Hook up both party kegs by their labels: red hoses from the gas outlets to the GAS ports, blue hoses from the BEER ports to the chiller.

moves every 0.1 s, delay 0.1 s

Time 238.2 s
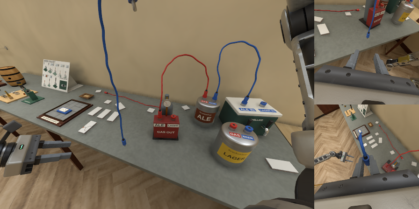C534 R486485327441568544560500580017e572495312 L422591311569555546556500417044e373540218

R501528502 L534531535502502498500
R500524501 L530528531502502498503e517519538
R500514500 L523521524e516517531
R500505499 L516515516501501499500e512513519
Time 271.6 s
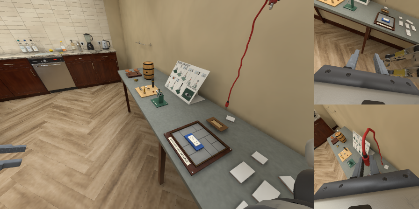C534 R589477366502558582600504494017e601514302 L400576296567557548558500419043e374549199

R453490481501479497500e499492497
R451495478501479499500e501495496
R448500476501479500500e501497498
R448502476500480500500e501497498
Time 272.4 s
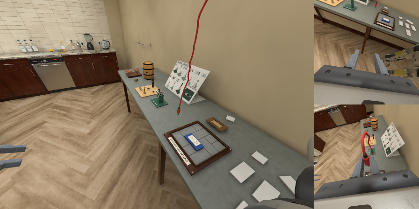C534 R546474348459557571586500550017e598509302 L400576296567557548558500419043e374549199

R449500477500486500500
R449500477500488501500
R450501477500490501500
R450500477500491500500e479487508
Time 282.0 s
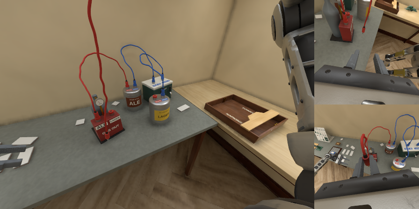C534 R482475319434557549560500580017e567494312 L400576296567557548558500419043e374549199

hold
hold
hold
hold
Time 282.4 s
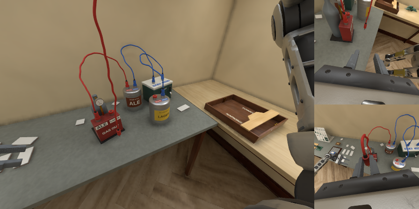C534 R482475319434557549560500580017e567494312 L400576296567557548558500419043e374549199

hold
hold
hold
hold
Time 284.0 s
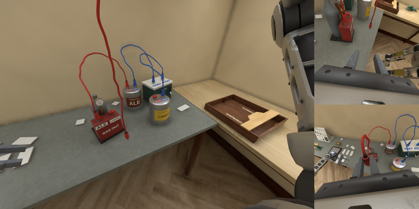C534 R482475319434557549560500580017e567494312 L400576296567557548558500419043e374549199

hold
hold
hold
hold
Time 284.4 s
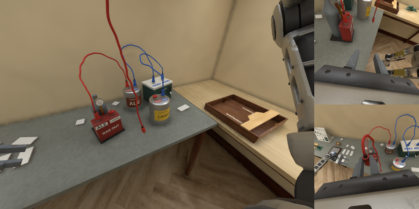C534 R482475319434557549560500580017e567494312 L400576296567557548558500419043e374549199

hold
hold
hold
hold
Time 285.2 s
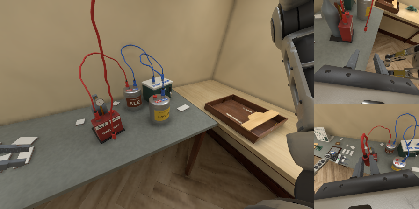C534 R482478319434557549560500580017e567494313 L402578298567557547558500418043e374550200

R500528500 L530526522501502498503
R500529500 L535531525501501498500
R500528500 L537533526501501498500
R501525500 L537533527502502498500
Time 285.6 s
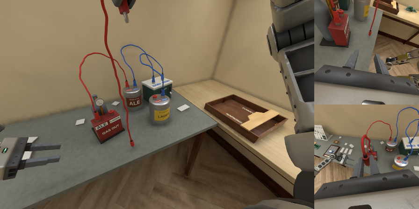C534 R482490320434557549560500580017e571501315 L416590307570554546556499417046e376559208

R500520500 L537532526502502498500
R500511500 L533529523
L528525520501501499500
L521519515501501499500
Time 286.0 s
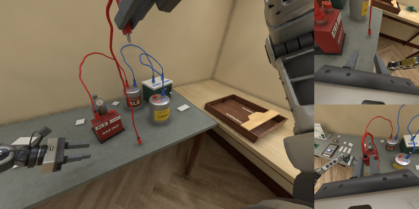C534 R482497319434557549560500580017e574505317 L430602317573552546553500415046e382570220

L515513510501501499500
L507506505
L502502502
hold
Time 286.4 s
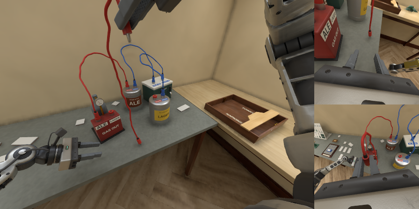C534 R482497319434557549560500580017e574505317 L436608322574550545552500415046e386574226

L500500500
R500500500
hold
hold
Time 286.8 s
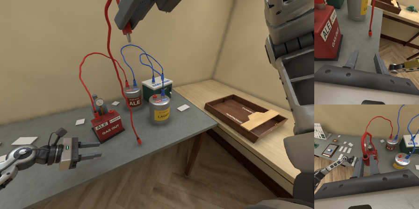C534 R482497319434557549560500580017e574505317 L436608322574550545552500415046e386574226

hold
hold
hold
hold
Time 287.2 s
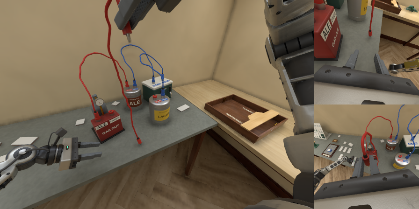C534 R482497319434557549560500580017e574505317 L436608322574550545552500415046e386574226

L511503506499500498500
L524507513497500495497
L536510520496499493500
L543512525495499492500
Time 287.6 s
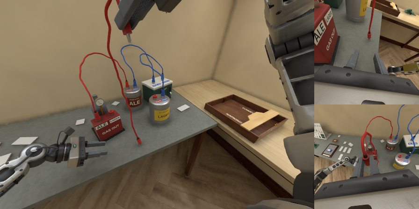C534 R482497319434557549560500580017e574505317 L441609325576548544552496415043e389576229

L550514527495499491500
L551515528495499491500
L547516525496500494500
L540515522498500497500
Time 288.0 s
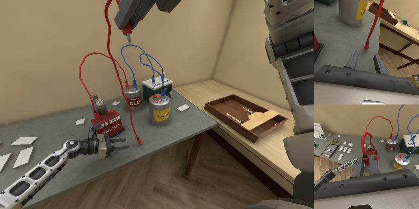C534 R482497319434557549560500580017e574505317 L462615336581541541552483416043e402583243

L530513516
L521510510
L510505505500499500500
L503501502500499500460
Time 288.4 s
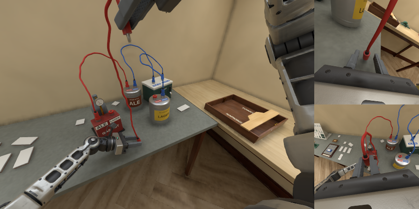C534 R482497319434557549560500580017e574505317 L477621343582540540551480416043e413585252

L499500500500500500460
L499500499500500500463
hold
L500500500
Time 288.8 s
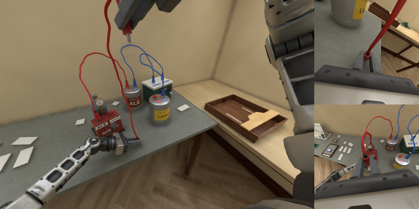C534 R482497319434557549560500580017e574505317 L476621343582540541551480417017e414585252

hold
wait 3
R502507507501501501500 L499486501500498500500
R505516516 L496472503499495500500
R509525525502502502500 L491461506499489502500
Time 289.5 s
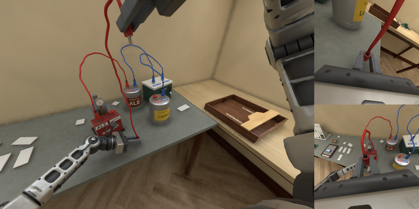C534 R483499322434556550560500580017e575506317 L476617344581540543553480418017e413585252

R510530531502503503500 L487458508499483503500
R510530531502504502500 L486463508499480503500
R510529529502504502500 L487472507498480502500e481481497
R509529529502503502500 L487476507498480502500e492494496
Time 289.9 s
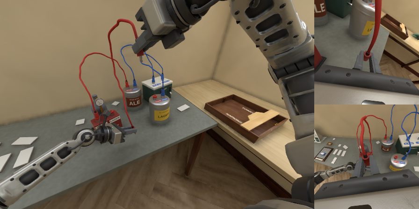C534 R487510333435553554563500577017e583517316 L471603347568544558570482431017e400575251

R510530531503503502500 L485477508498478502500
R511532533503503503500 L482478509498476503500
R512535535503504503500 L480476510499473503500
R513538538503504503500 L478474510499471504500e514506510
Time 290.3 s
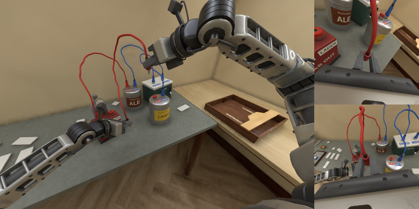C534 R492525348435548559567499574017e592527313 L464592350541548577591483462017e400575249

R513540540503504503500e516516488 L476473509498470504500e515500516
R514541541503504503500 L477473509498470504500e514490523
R514540541503505503500 L477477509498471504500e504466531
R514540541503505503500 L475481511498471504500e500450534
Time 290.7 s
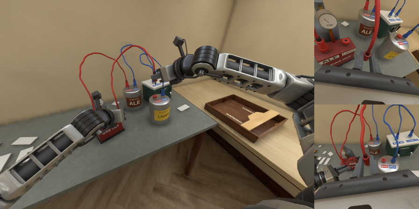C534 R498543365437542565572499569017e599535308 L455580354502552586599488504017e406575255

R513539541503504503500 L472486514498470504500e508453532
R512539541503504504500 L472491515498470504500e518466528
R504534540503504503500 L473497517498473504500e524475525
R495526537502503502500 L474503518498476503500e526480521
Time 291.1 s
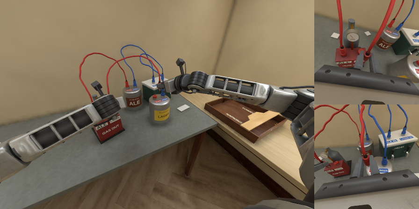C534 R503560383440536571576500565017e599541307 L443575360463553576588495546017e409557269

R488516531501503502500 L478505515498481502500e523482517
R486508523501502501500 L484505510499486502500e519485513
R490502513501501501500 L491502506500492502500e512490508
L497500502500497500500
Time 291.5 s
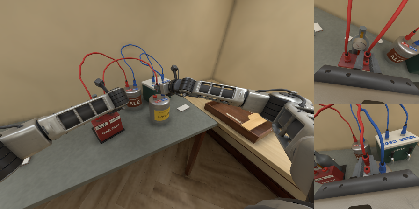C534 R498567395441534573578500562017e591546313 L434577366442552563573499568017e419549276

R499499500
L500500499500500500500
L500501500
hold
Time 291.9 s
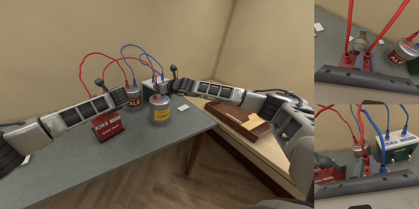C534 R498566396441533574578500562017e589547314 L434576366441552562572499569017e420548277

hold
hold
R496505496 L503505505e506497503
R493510492 L506510510e511493505
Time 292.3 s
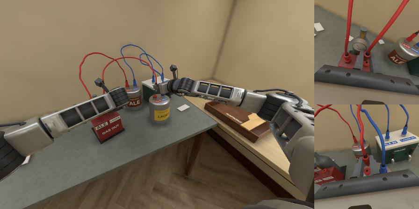C534 R498566396441533574578500562017e589547314 L434577367441552562572499569017e420548277

R495513494 L505512508e510497504
R498513498 L501513502e504500502
R499516500 L499516500e501498501
R500518500 L500518500e502499501
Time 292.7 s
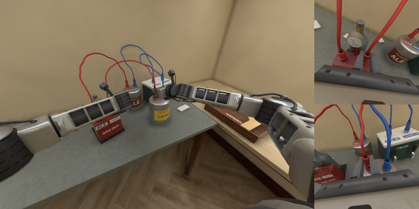C534 R496572394441533574578500562017e589550314 L435583369441552562572499569017e424547279

R500512500 L501512500e502499501
R500510500 Le501502500
hold
hold
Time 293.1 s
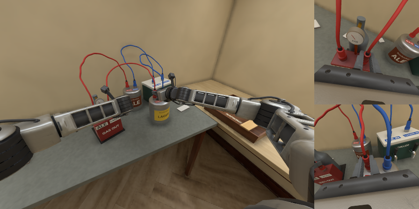C534 R496574394441531574578500562017e588553314 L435585370441551563572499569017e424546279

hold
hold
hold
R500515500496500497500 L500513500497500498500e501501500
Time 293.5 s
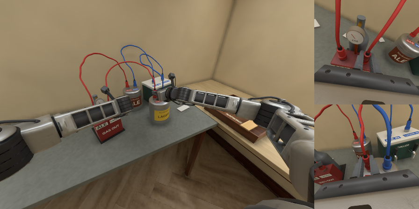C534 R496574394441531574578500562017e588553314 L435585370441551562572499569017e424546279

R500522500495500496500 L500520501495500496500e503498501
R500528500494500495500 L500529500494500495500e505499502
R500537500492500494500 L500538500493501494500e504505501
R500537500 L501538500e503509500
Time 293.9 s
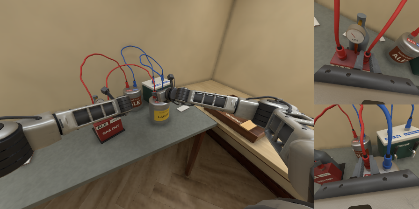C534 R495576395441533574578499562017e587553316 L435587371442553562572498569017e425544281

R500531500 L501532500e502508500
R500522500494500497500 L501523500495500497500
R500511500496500498500 L501511500497500499500
R500502500498500499500 L501502500498500500500e498494500
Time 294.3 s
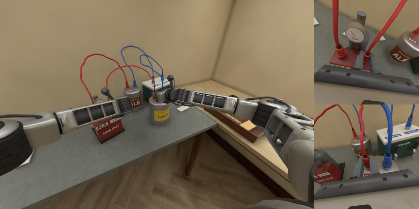C534 R495577395441534574578499562017e587553315 L435588371442553562572499569017e425543281

R500494500500500500500 L501494500500500501500e500487501
R500493500 L501493500e501489501
R500492500
R500492499501500501500
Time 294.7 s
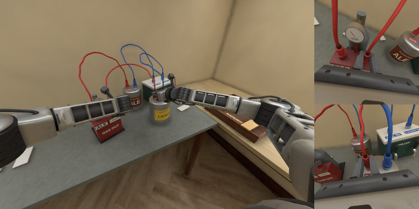C534 R496576393441535573578500562017e588552313 L435587369442554561572499569017e425539279

hold
hold
hold
R501498498500500500500 L501498498500500500500
hold
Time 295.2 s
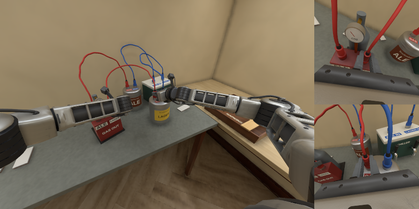C534 R496577393442536573578500562017e588552313 L435587369442554561572500569017e425539279

hold
hold
R500499499 L500499499
hold
hold
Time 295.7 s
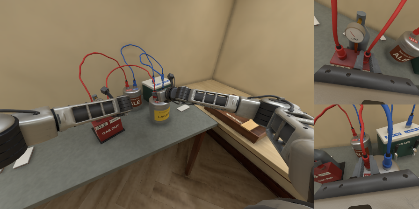C534 R496577393442536573578500562017e588552313 L435587369442554561572500569017e425539280

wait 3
R500499499500500500500
hold
R500499499500500500514 L500499499500500500514
hold
hold
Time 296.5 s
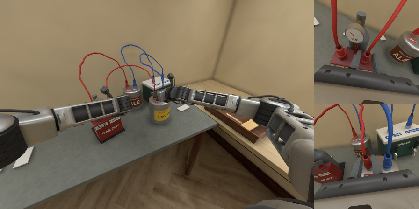C534 R496576394441535573578500562031e588552314 L435587369442554561572500569031e425539280

hold
hold
R505497494501500501500 L505496495501500501500
R512490486502500501500 L512489488
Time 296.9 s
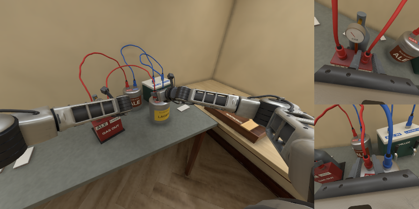C534 R496576393442536573578500562031e588552314 L435587369442554561572500569031e425539280

R521485481 L518484478501500501500
R528483479501500500507 L520483470501500501506
R536482486 L515482463500500500500
R542479496500500501504 L506479458500500500505
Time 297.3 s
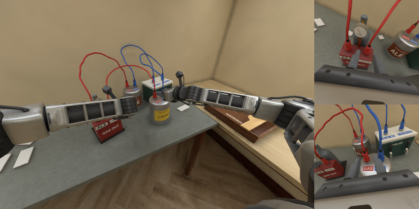C534 R506570385441534574578500562038e597549307 L443580358441552562572500569037e422536279

R541479503 L500480459e480475490
R537481506 L497482464e486469491
R530486506 L497485471e490475492
R522489505 L497489478
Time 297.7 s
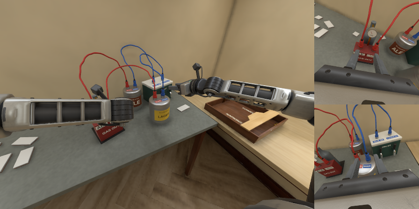C534 R523561386441533574578500562042e608540298 L443572342442552563573499569042e414526275

R512495503 L498495488
L499498496
hold
R500500500
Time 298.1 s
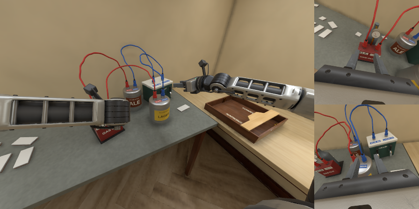C534 R527559387441533574578500562042e610538295 L442570337441552562572499569042e412522273

L500500500
hold
hold
hold
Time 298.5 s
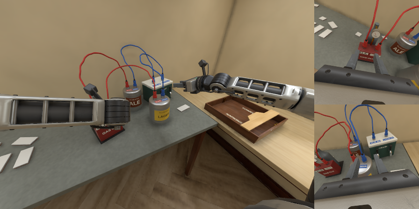C534 R527559387441533574578500562042e610538295 L442570337441552562572500569042e412522273

hold
hold
hold
hold
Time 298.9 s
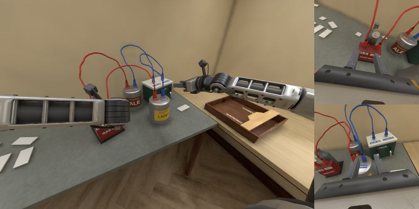C534 R527559387441533574578500562042e610538295 L442570337441552562572500569042e412522273

done
